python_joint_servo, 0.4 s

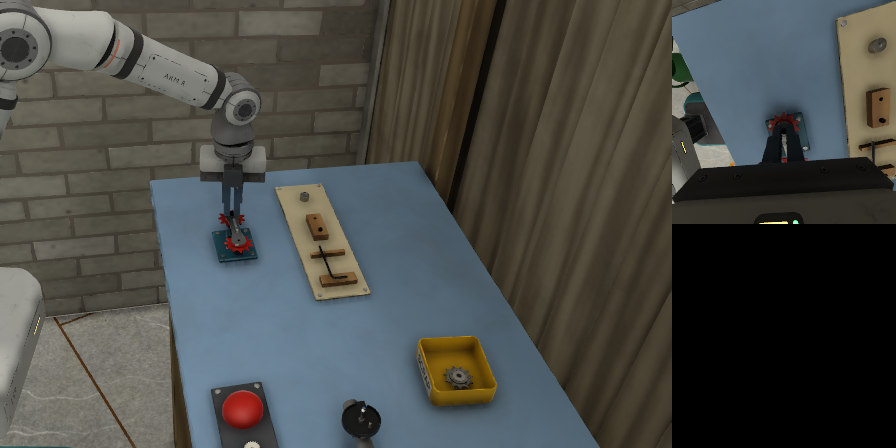R joints -29 20 102 0 57 116, 503 247 62, 0 1 -100, 100 5 0, 6. Torso joints 358. Camera 529 -864 910, 12 78 -61, 99 -6 11
arm.servo_j([-0.506, 0.351, 1.784, 0.006, 1.000, 2.027])
arm.gripper.move(0.006)
torso.move(0.358)

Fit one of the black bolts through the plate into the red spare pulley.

arm.servo_j([-0.507, 0.347, 1.780, 0.002, 1.006, 2.560])
arm.gripper.move(0.021)
